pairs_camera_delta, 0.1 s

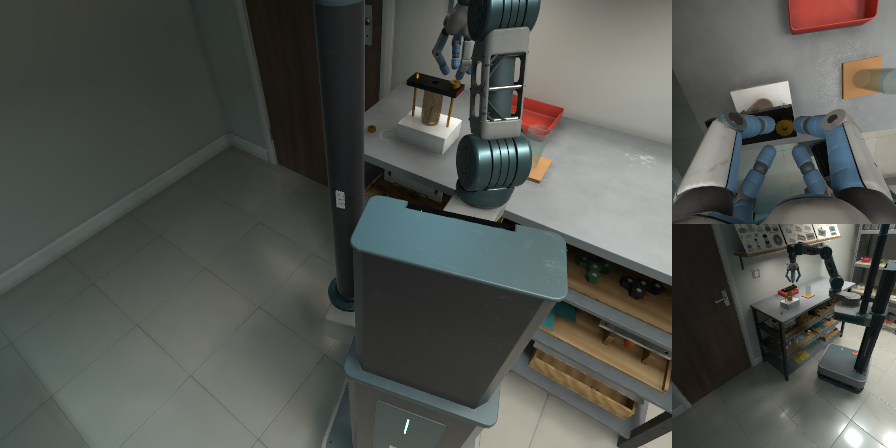R 325 -415 1010, 5 69 72, -4 73 -69, 40, tips 0 -29 157, 29 0 157, 0 29 157, -29 0 157. Base. Camera 1564, -5 -69 -73

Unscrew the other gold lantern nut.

position x=+3 y=+10 z=+11 rotation rx=+0.6 ry=+8.6 rz=+9.1 grip=-6 thumb thumb_x=+0 thumb_y=+1 thumb_z=+0 index index_x=+0 index_y=+0 index_z=+1 middle middle_x=+0 middle_y=-1 middle_z=+0 ring ring_x=+1 ring_y=+0 ring_z=+0 | base forward=+0 left=+0 turn_left=+0.0
